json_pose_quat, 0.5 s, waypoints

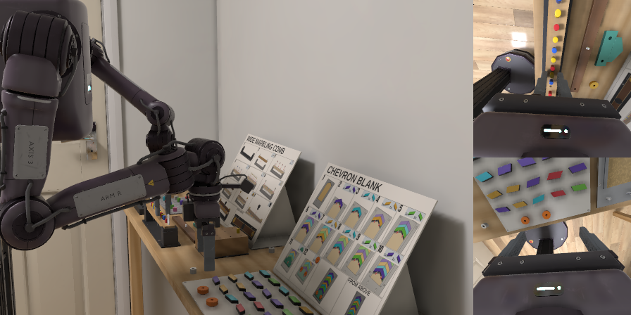R 361 -104 124, 0 0 -100, 0 -100 0, 110. L 297 432 82, 0 0 -100, 99 16 0, 20. Base. Camera 229 -1284 531, 16 97 -17, 99 -17 -1
{"right": {"position": [0.361, -0.104, 0.124], "rotation": [0.001, 1.000, 0.000, -0.001], "gripper": 0.110}, "left": {"position": [0.297, 0.432, 0.082], "rotation": [0.002, 0.647, 0.762, 0.000], "gripper": 0.020}, "base": [0.000, 0.000, 0.000]}

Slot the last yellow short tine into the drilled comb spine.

{"right": {"rotation": [0.002, 1.000, 0.000, 0.000]}, "left": {"position": [0.362, 0.380, 0.112]}}
